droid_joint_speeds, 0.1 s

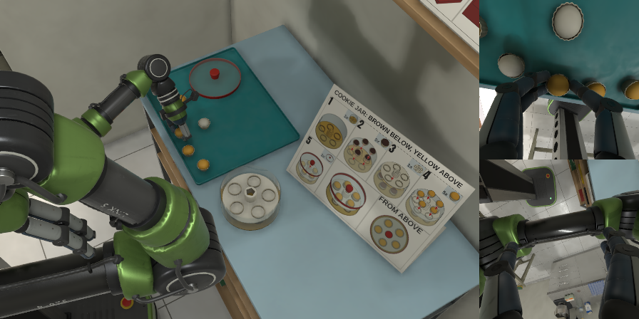R joints -5 79 126 -4 115 2, 276 -196 1496, 0 0 -100, 100 0 0, 126, tips 0 -75 146, 12 74 147, -12 74 147. L joints 39 6 93 41 -104 83, 450 426 851, 5 3 -100, 42 -91 0, 28, tips 0 23 145, 12 -22 146, -12 -22 146. Torso joints 685. Base. Camera 501 -460 2037, 8 54 -84, 99 -17 -2

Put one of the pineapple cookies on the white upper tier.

[0.00, 0.00, 0.00, 0.00, 0.00, 0.00, 0.00, 0.000, 0.000, 0.000, 0.000, 0.000, 0.000, 0.000, 0.000, 0.000, -0.26, 0.03, 0.45, 0.07, -0.02, 0.72, 0.89, 0.000, 0.000, 0.000, 0.000, 0.000, 0.000, 0.000, 0.000, 0.000, 0.000, 0.000, 0.000, 0.00]
